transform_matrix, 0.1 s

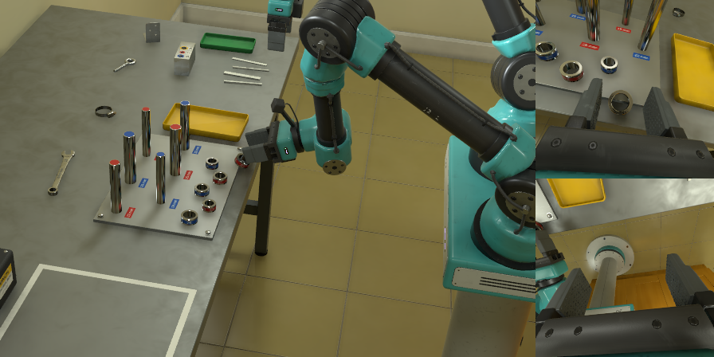R 582 -275 213, 0 0 -100, 0 -100 0, 94. L 597 -42 44, 93 8 -35, 8 -100 0, 53. Camera 337 1630 1122, 11 -82 -57, -98 -17 6
right matrix: 1.000 0.000 0.000 0.582 0.000 -1.000 0.000 -0.275 0.000 0.000 -1.000 0.213; gripper: 0.094
left matrix: 0.347 0.085 0.934 0.597 0.027 -0.996 0.081 -0.042 0.937 -0.003 -0.348 0.044; gripper: 0.053

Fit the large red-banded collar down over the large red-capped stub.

left matrix: 0.347 0.087 0.934 0.598 0.028 -0.996 0.083 -0.042 0.937 -0.002 -0.348 0.043
